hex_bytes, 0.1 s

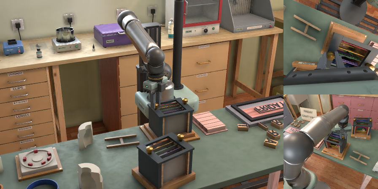R 53 758 1460, 0 100 0, 69 0 73, 24. Base. Camera 934, 0 44 90, 100 1 0

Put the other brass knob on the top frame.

8008008007FF7FCA9AD99800800800
